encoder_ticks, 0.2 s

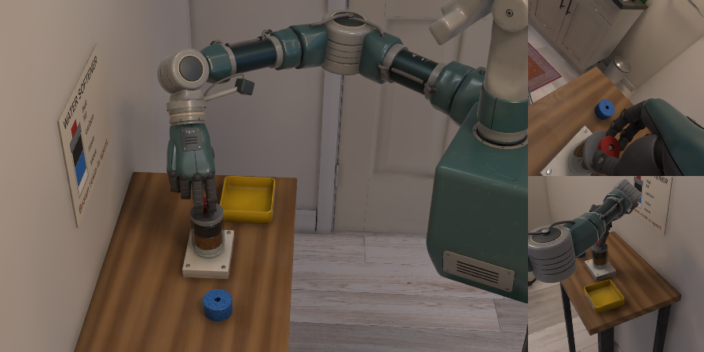R joints 95 15 -88 75 128 -80 -69, 522 102 127, 0 0 -100, -60 80 0, 17, tips 30 31 123, 25 67 126, 4 60 124, -9 40 60, -21 39 55. Torso joints 634. Base. Camera -74 1007 985, 38 -71 -60, -88 -47 0
3134,2224,1043,2897,3502,1141,1259,17,30,31,123,25,67,126,4,60,124,-9,40,60,-21,39,55,634,0,0,2048

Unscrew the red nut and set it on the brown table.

3131,2147,1046,2787,3521,983,1051,2,10,42,119,23,57,123,6,59,123,-9,41,57,-21,39,53,635,0,0,2048
